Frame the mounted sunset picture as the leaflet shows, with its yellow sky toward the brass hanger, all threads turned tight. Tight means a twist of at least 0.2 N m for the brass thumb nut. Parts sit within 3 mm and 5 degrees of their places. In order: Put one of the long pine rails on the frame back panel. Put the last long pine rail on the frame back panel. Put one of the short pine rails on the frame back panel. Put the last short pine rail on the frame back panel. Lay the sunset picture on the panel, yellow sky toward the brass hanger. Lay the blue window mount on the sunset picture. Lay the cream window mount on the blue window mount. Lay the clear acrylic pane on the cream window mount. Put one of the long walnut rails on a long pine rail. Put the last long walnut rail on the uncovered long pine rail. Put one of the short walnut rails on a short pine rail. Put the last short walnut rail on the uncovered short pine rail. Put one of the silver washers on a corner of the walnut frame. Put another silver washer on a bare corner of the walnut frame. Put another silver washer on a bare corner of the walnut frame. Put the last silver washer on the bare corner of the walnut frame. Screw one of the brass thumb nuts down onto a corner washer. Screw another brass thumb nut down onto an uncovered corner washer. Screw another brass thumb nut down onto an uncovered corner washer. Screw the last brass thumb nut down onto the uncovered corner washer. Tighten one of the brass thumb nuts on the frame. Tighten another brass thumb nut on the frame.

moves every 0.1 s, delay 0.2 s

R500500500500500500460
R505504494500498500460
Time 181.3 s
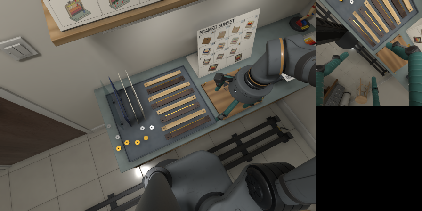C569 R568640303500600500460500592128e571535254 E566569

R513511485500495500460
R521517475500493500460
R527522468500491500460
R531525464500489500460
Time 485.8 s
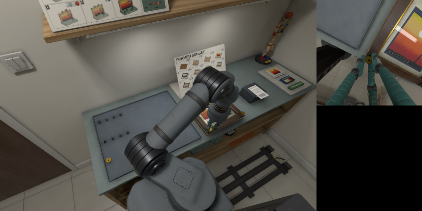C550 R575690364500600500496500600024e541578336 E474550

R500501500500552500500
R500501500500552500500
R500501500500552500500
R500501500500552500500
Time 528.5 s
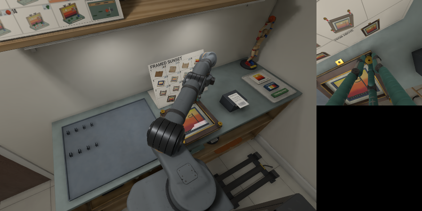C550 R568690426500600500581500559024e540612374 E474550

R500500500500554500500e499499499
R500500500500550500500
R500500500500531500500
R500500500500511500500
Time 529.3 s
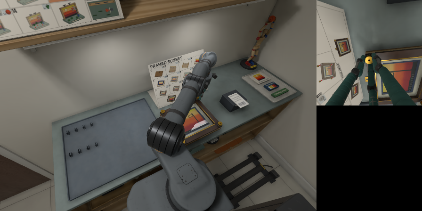C550 R568690426500600500589500454024e540613374 E474550

R500500499
hold
R499500499500501500500
hold
R499500499500500500500
hold
R500500499500500500510
hold
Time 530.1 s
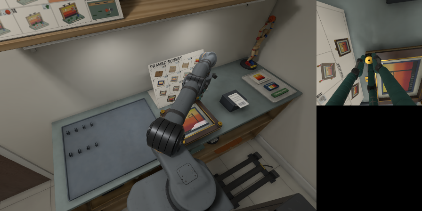C550 R568690426500600500589500454024e540613374 E474550

R499500500500487500500
R499500500500466500500
R500500500500452500500
R500499500500448500500
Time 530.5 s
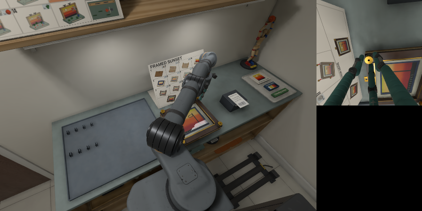C550 R568690426500600500592500460035e540613374 E474550

R500500500500447500500
R500500501500447500500
R501500500500447500500
R501499500501447500500e502493501
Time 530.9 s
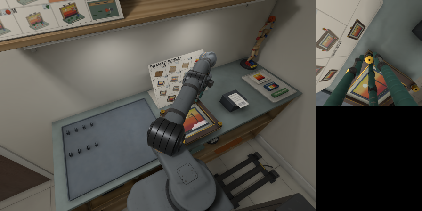C550 R567690426500600500594500535035e540608374 E474550

R500500500501447500500
R500500500500447500500
R499500500500447500500
R500500500500448500500
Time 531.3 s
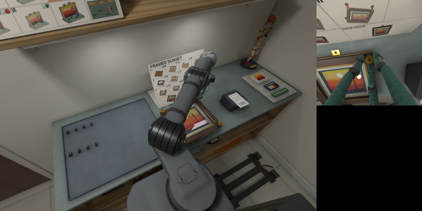C550 R568689426500600500540500592035e540604375 E474550

R500500500500448500500
R500499500500447500500e503494503
R501500500500447500500
R500500500500447500500
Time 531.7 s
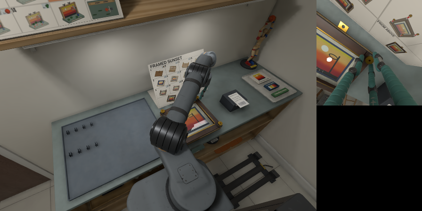C550 R568689426500600500462500592035e541599375 E474550

R500500500500447500500
R500499500500447500500
R500500500500448500500
R500500500500448500500e502497501
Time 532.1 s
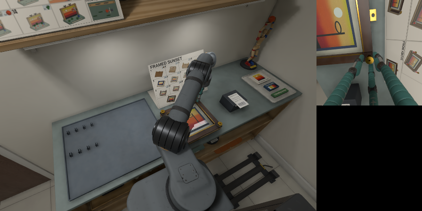C550 R568690426500600500407500536035e542597376 E474550

R500500500500447500500
R500500500500447500500
R500499500500447500500
R501500500499447500500
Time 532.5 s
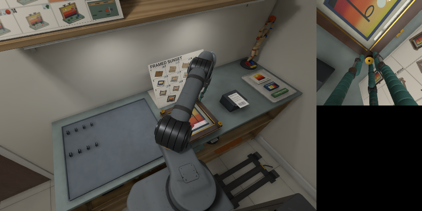C550 R568690426500600500409500458035e543594376 E474550

R500500500500447500500
R500500500500448500500
R500500500500460500488
R500500500500481500500
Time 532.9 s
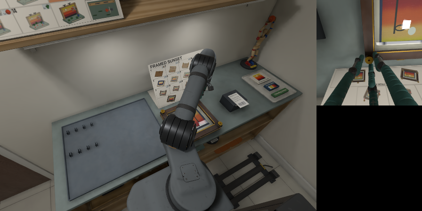C550 R568690426500600500468500405035e545591377 E474550

R500500500500507500500
R499500500500533500500
R500500500500548500500e495508498
R500500500500552500500
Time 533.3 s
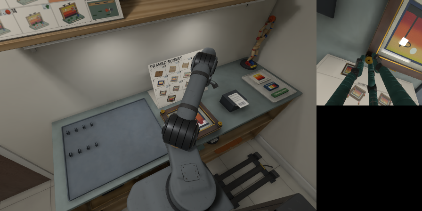C550 R568690426500600500498500400026e546590378 E474550

R500500499500552500496
R500500499500552500500
R500500499500552500500
R500499499500552500500
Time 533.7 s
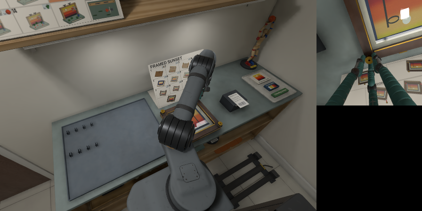C550 R568690426500600500430500429025e544593377 E474550

R500499499500552500500e496509498
R500499499500552500500
R500499499500552500500
R500499499500552500500
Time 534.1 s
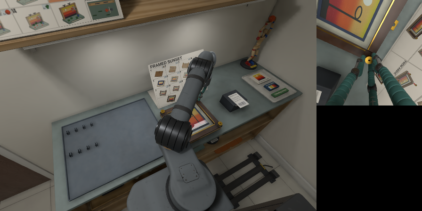C550 R568690426500600500400500500025e543596376 E474550

R500499499500552500500
R500499499500552500500
R500499499500552500500e498510499
R500499499500552500500
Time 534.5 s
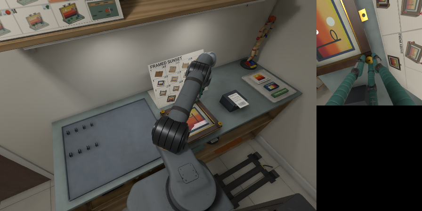C550 R568690426500600500429500571025e542599376 E474550

R499499499500552500500
R500499499500552500500
R500499499500552500500
R499499499500552500500
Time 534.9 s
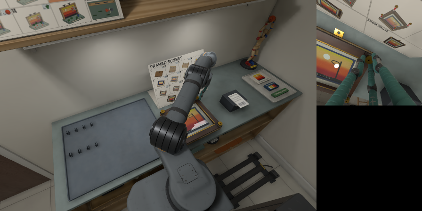C550 R568690426500600500501500600025e541603375 E474550

R499499499500552500500e497511498
R499499499500552500500
R499499499500552500500
R499499499500552500500
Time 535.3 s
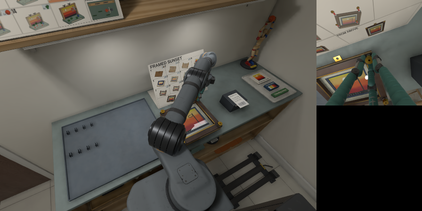C550 R568691426500600500572500570025e540607374 E474550

R499499499500552500500
R499499499500552500500
R499499499500552500500
R499499499500552500500e500512500
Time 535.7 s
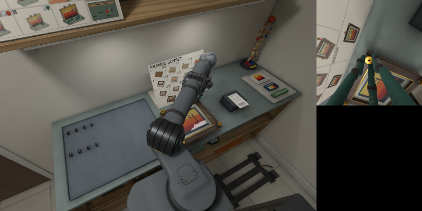C550 R568691426500600500600500498025e540611374 E474550

R499499499500540500500
R499499499500519500500
R499499499500505500500
hold
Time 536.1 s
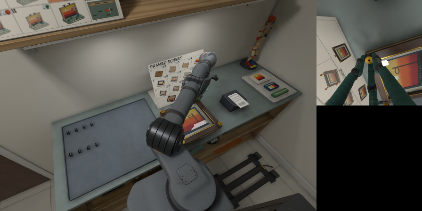C550 R568690426500600500574500432025e539615374 E474550

hold
R499499499500499500510
R499499499500495500500
R499499499500476500500
R499499499500456500500
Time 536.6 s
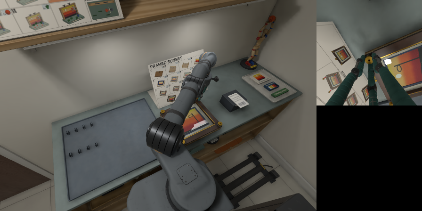C550 R568690426500600500570500429025e539615374 E474550

R499499500500447500500
R499499500499445500500
R500499500500444500500
R500500500500445500500e501492501
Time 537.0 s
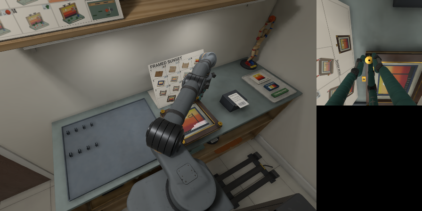C550 R567690426500600500597500474029e539612374 E474550

R501500500500446500500
R500500501500446500500
R501500500500446500500
R500500500500446500500
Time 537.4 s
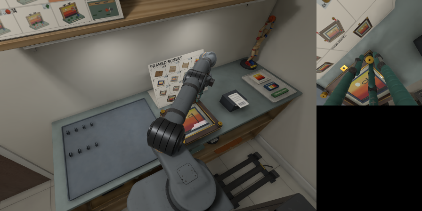C550 R568690426500600500584500555035e540607375 E474550

R500499500500446500500e500493499
R500499500500446500500
R500500500500446500500
R500500500500446500500
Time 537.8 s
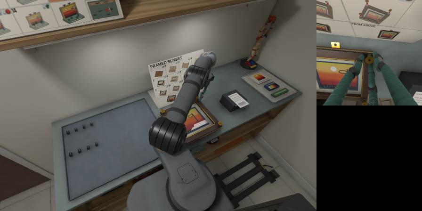C550 R568690426500600500517500599035e541603375 E474550

R500500500500446500500
R500500500500446500500
R500500500500446501500
R500500500499447500500e503495503
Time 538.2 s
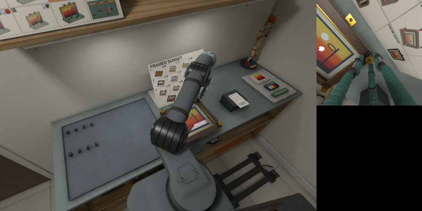C550 R568689426501600500439500579035e541599375 E474550

R501500500500446500500
R499500500500446500500
R500500500500446500500
R500500500500446500500
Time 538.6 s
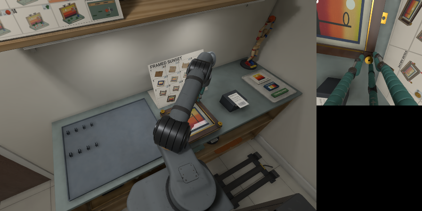C550 R568690426500600500400500509035e543596376 E474550

R501499500500446500500e503496501
R500499500500446500500
R500500500500447500500
R500500500500446500500
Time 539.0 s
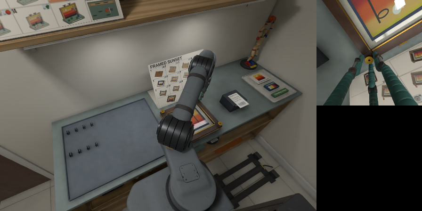C550 R568690426500600500426500433035e544593377 E474550

R500500500500446500500
R500500500500450500487
R500500500500469500500
R500500500500493500500
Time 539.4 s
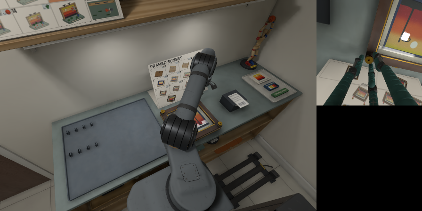C550 R568690426500600500498500400035e546590377 E474550

R500500500500522500500
R500500500500544500500
R500500500500553500500e495509499
R500500500500555500496
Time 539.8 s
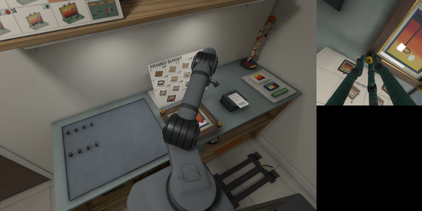C550 R568690426500600500512500401026e546589378 E474550

R499500500500554500500
R500500500500554500500
R500500500500554500500
R500500500500554500500
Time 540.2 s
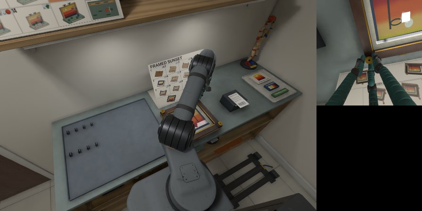C550 R568690426500600500436500423025e544592377 E474550

R500500500500554500500
R500500500501554500500e496510498
R500499500501555500500
R500499500501555500500
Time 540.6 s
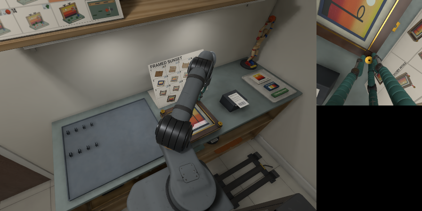C550 R568690426500600499400500495025e543595377 E474550

R500499500500554500500
R500499500500554500500
R500499500501554500500
R500499500501554500500e496510496
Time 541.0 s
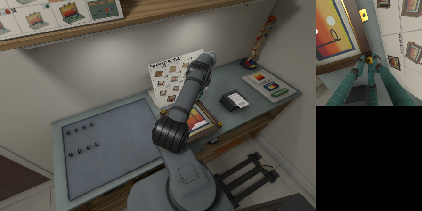C550 R568690426500600500429500570025e542599376 E474550

R500499500500554500500
R500499500500554500500
R499499500500554500500
R499499499500554500500
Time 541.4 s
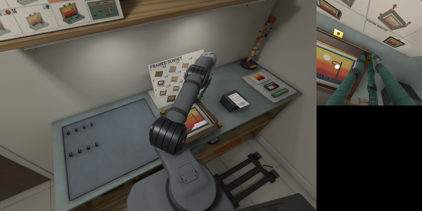C550 R568690426500600500503500600025e541603375 E474550

R499499499500554500500e498510499
R500499499500554500500
R500499499500554500500
R499499499500554500500
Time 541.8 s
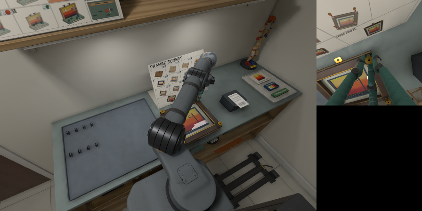C550 R568690426500600500575500566025e540607374 E474550

R499499499500555500500
R499499499500554500500
R499499499500554500500
R499499499500550500500e501513500
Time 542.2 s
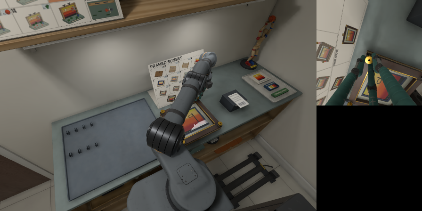C550 R568690426500600500599500489025e540610374 E474550

R499499499500531500500
R499499499500511501500
hold
R499499499500500500500
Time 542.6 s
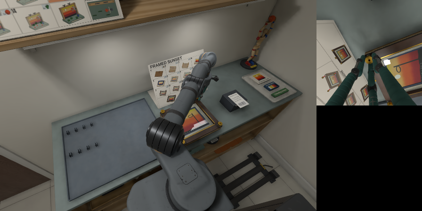C550 R568690426501600500571500429025e539615374 E474550

hold
hold
R499499500500499500510
R499499500500495500500
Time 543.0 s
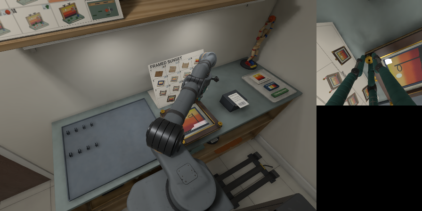C550 R568690426500600500569500428025e539615374 E474550

R500499499500476500500
R501500500500456500500
R501500500500447500500
R500500500500446500500
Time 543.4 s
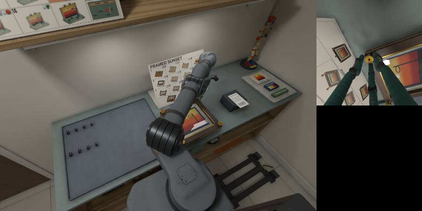C550 R568690426500600500579500439035e539614374 E474550

R500500500500446500500
R500500500500446500500
R500500500500446500500e501493501
R500500500500446500500
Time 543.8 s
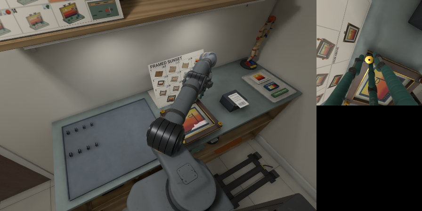C550 R568690426500600500599500516035e540609374 E474550

R500500500500446500500
R500500500500447500500
R500499501501446500500
R500499500500446500500e501494501
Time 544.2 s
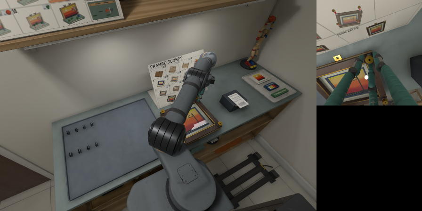C550 R568690426500600500555501583035e541605375 E474550

R500499500500446500500
R500501500500446500500
R500501500500446500500
R501499500500447500500
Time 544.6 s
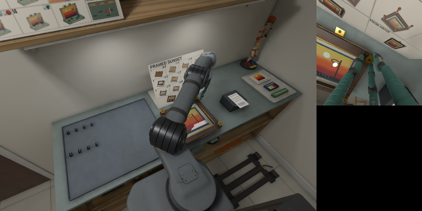C550 R568690426500600500477500597035e541602375 E474550

R500499500500446500500
R500500500500446500500
R500500500500446500500e503495502
R500500500500446500500
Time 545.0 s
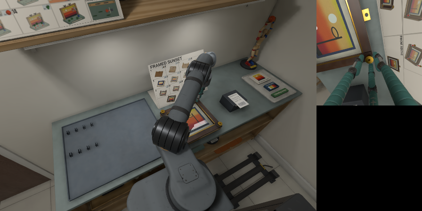C550 R568690426500600500413500549035e542597376 E474550

R500500500500446500500
R500500500499447500500
R500500500499447500500
R500500500500446500500
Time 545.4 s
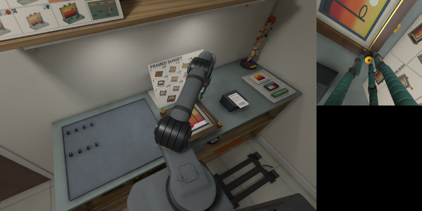C550 R568690426500600500405500469035e543594376 E474550

R500500500500446500500e502495500
R500499500500446500500
R500500499500446500500
R500500500500450500487
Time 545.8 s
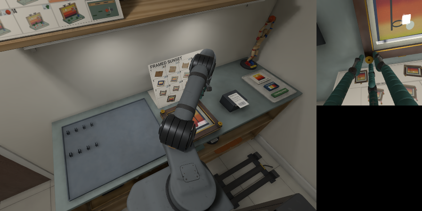C550 R568690426500600500457500410035e545591377 E474550

R500500500500469500500
R500500500500493500500
R500500500500522500500
R500500500500544500500
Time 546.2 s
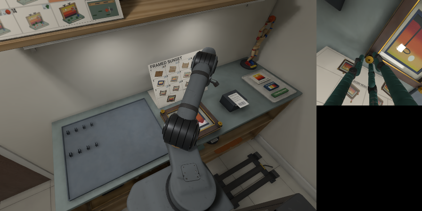C550 R567690426500600500523500403031e546589378 E474550

R500500500500553500500e495509499
R500500500500554501496
R500500500500554501500
R500500500500554500500
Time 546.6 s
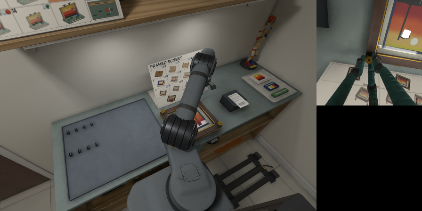C550 R568690426500600500471500404025e545591377 E474550

R500500500500554500500
R500500500500554500500
R500499500500554500500e496510498
R500499500500554500500
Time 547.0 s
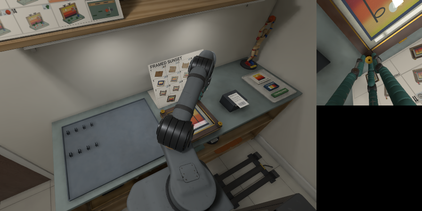C550 R568690426500600500410500456025e544594377 E474550

R500499500501554500500
R500499500501554500500
R500499500500554500500
R500499500500554500500
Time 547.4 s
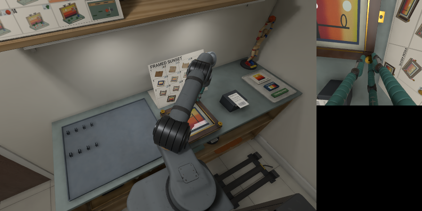C550 R568690426500600500407500536025e542598376 E474550

R500499500500554500500
R500499500500554500500e497511498
R500499500500554500500
R499499500500554500500
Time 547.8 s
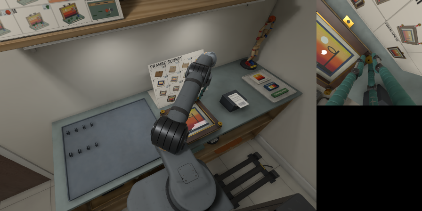C550 R568690426500600500463500593025e542600375 E474550

R499499500500554500500
R499499500500554500500
R500499500500554500500
R500499500500554500500e498511498
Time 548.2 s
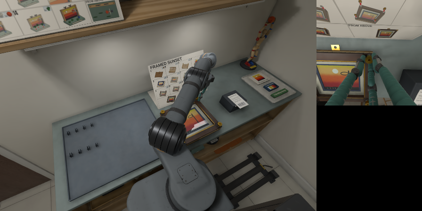C550 R568691426500600500543500590025e541606375 E474550

R499499500500554500500
R499499500500554500500
R499499500500554500500
R499499500500554500500
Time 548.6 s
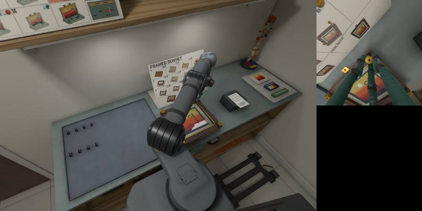C550 R568690426500600500596500530025e540609374 E474550

R499499500500554500500
R499499499500550500500e500511500
R499499499500531500500
R500499499500511500500
